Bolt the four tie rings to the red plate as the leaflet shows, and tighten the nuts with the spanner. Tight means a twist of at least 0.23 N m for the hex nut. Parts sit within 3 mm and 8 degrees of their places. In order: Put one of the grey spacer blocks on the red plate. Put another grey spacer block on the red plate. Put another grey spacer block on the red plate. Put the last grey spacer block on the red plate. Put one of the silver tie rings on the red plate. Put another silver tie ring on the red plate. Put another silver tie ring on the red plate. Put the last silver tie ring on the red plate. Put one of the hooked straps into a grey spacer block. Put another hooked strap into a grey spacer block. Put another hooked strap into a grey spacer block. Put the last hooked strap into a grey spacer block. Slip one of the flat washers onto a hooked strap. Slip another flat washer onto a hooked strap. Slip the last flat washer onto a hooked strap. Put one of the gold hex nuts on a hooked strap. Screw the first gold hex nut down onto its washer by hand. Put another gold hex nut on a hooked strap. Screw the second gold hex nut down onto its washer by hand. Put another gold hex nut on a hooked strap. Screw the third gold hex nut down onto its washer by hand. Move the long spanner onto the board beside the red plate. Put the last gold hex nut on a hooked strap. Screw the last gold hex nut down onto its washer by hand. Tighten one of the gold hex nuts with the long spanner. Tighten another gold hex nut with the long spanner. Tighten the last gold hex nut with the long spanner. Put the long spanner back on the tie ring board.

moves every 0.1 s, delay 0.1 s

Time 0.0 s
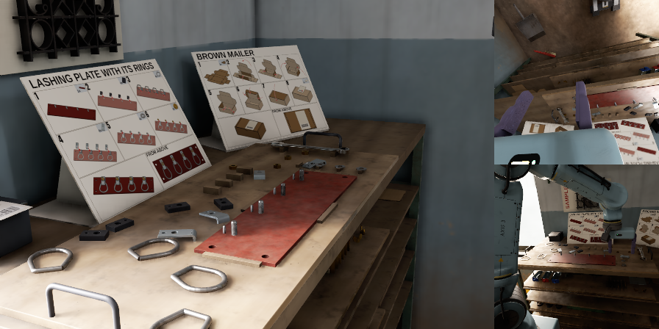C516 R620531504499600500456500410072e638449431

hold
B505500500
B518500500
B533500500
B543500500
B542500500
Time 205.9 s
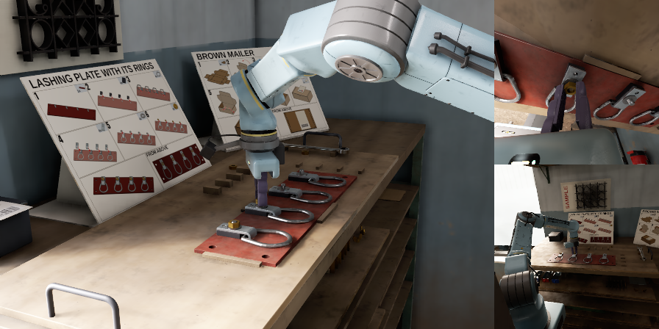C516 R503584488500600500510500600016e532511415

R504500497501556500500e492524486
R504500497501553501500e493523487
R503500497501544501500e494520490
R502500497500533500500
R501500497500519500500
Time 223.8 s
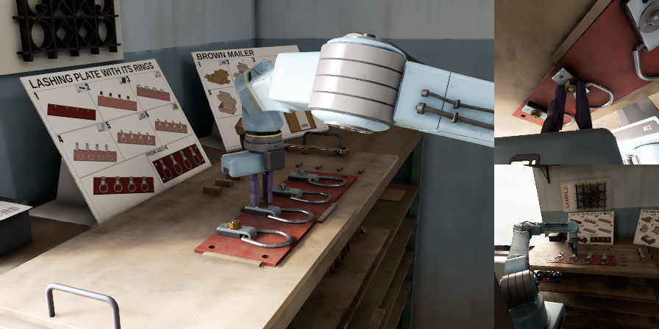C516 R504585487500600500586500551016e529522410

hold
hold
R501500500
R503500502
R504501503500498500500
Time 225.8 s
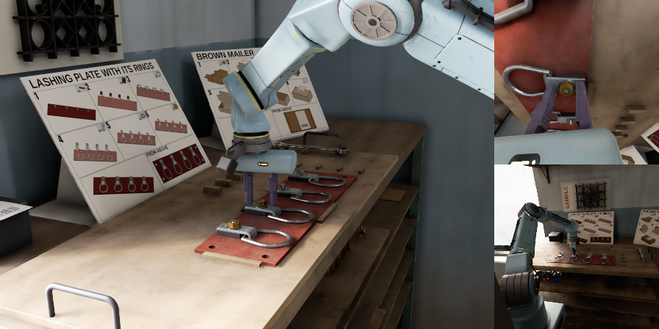C516 R499585486500600500400500506032e541495428

R502500492500445500500e512485511
R504500495499445500500e513485514
R505499495499445500500
R506500495500445500500
R507500496500445500500
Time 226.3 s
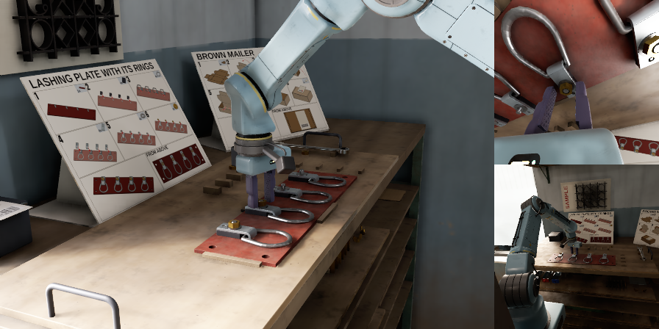C516 R500585483500600500444499417032e548487435

R507500498500444499500
R507499501500445500500
R507500501499446500500
R507500503499446500500e512494519
R506500504500445500500
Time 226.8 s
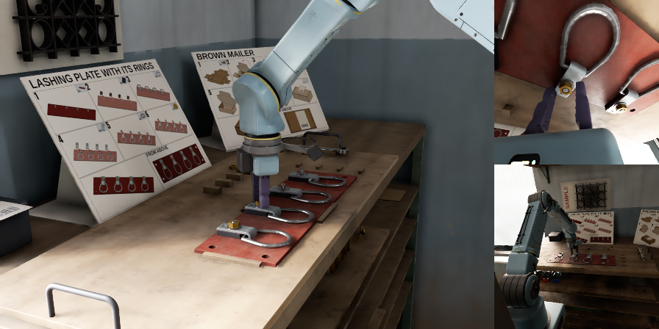C516 R504585482500600500544500410032e556482446

R505500505500445500500
R504500507500445500500
R502500507499445500500
R498500506499445500500
R495500506500446500500
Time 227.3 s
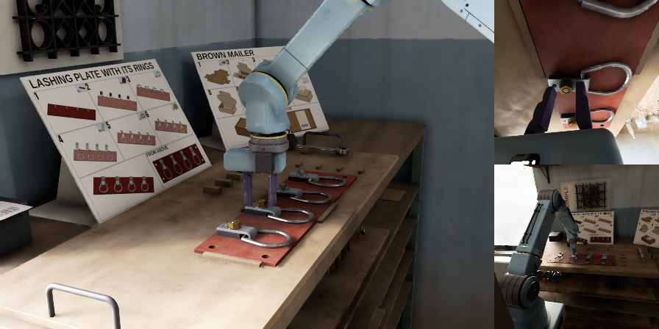C516 R506584485500600500600500492032e563482458

R496500504500455500500
R498500502500468500500e503504508
R499500502500482500500
hold
hold
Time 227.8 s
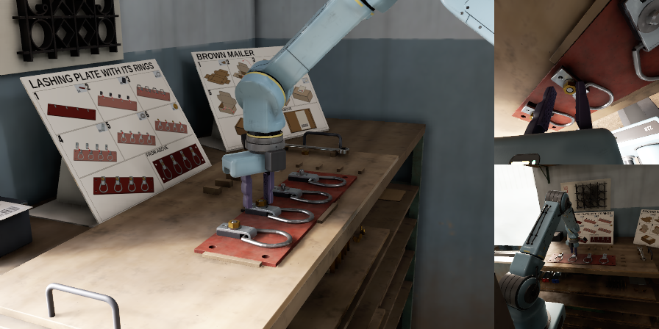C516 R505584487500600500586500552032e565484462

hold
R499500499500500500484
R499500499500502500500
R499500498500513500500
R500500498500526500500
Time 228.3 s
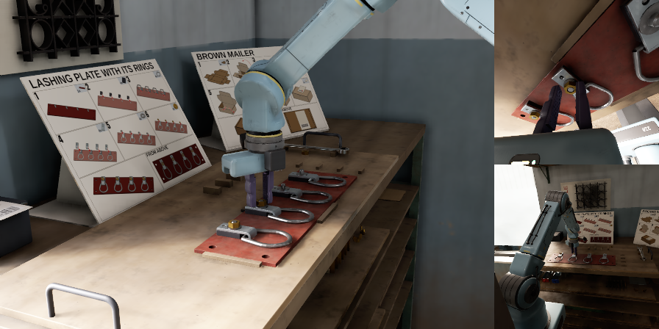C516 R505584487500600500587500548017e564484461

R500500497500540500497
R500500496500550500500
R499500496500554500496
R498500496500555500508e488498478
R497500496501555500500
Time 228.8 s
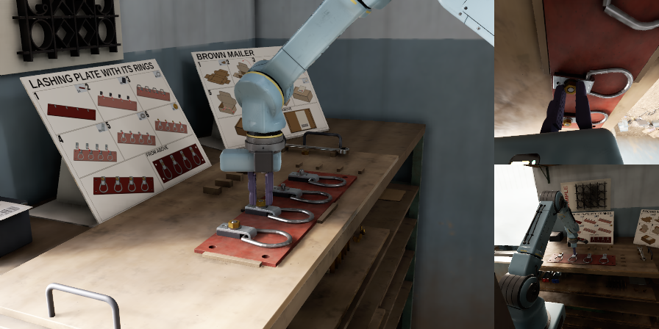C516 R505584485500600499595500468016e559483453

R497500496501555500500
R496500497501554500500
R496500498501554500500
R495500499501554500500
R495500499501555501500
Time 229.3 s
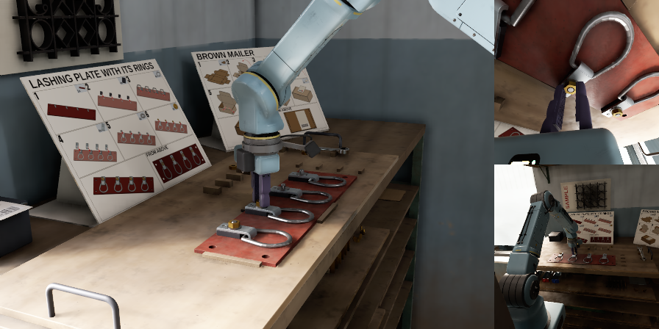C516 R503584484500600500521500402017e553484443

R495500500501555501500
R495500501500555500500e486511479
R496500502500554500500
R496500503501555500500
R497500503501555500500
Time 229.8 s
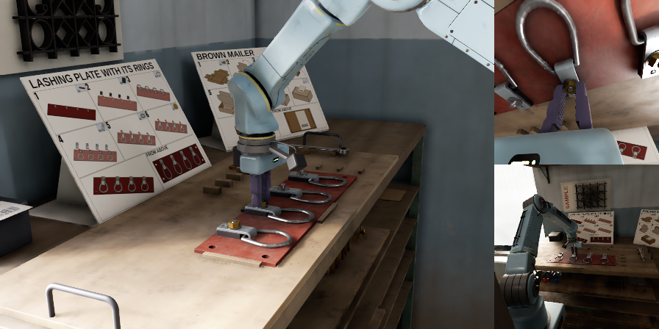C516 R501585484500600500427500432017e546490433

R497500503500554500500
R498500504500555501500
R499500504501555501500e487517483
R500501504501555500500e487519483
R501501503500555500500e488519485
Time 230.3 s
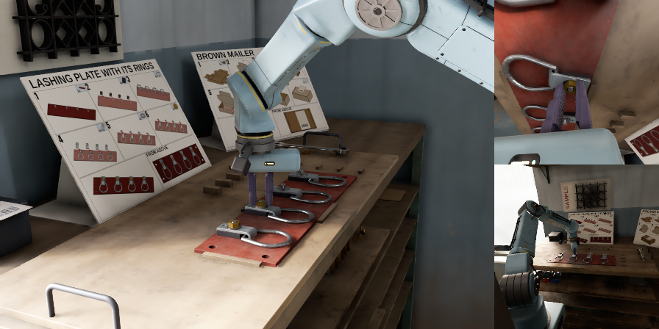C516 R501585486500600501404500528017e539498424

R501501503500555501500
R502501502501553500500
R502501502501545500500
R501501501500535501500
R501501500500527501500
